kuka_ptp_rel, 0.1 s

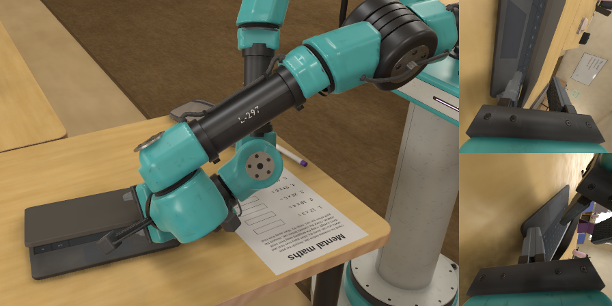R joints -15 85 82 -139 51 58, 777 91 663, 83 -12 -55, 54 -8 84, 0. L joints 3 84 33 41 63 -17, 838 90 722, 13 -82 -55, 6 -55 83, 48. Camera 1056 784 1271, -42 -75 -52, -88 48 2

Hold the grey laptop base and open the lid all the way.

R: GRIP(0.2)
L: PTP_REL {A1 -0.54, A2 -1.13, A3 1.56, A4 -0.36, A5 -1.01, A6 0.45}
L: GRIP(47.4)
